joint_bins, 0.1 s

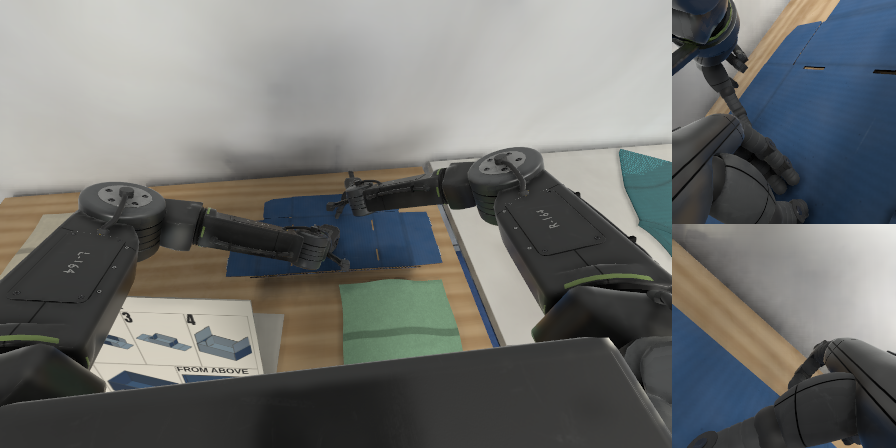R joints 73 20 -119 74 19 -47 105, 616 -100 14, 17 0 -98, 98 -3 17, 81, tips 57 -25 86, 13 66 91, 4 127 87, -8 33 55, -18 33 50. L joints 71 17 -118 99 20 -56 93, 444 -27 15, 0 0 -100, -91 41 0, 12, tips 12 -26 104, 17 -51 105, 3 -52 105, -10 -53 102, -23 -55 92. Torso joints 772. Base. Head -6 57. Camera 122 -8 649, 54 -5 -84, -10 -99 0

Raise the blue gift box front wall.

129 128 128 128 133 130 124 255 128 128 128 128 128 128 128 128 128 128 128 128 128 128 128 131 129 130 133 131 125 127 144 128 134 128 128 122 128 128 125 128 128 126 128 128 125 128 128 128 128 128 128 128
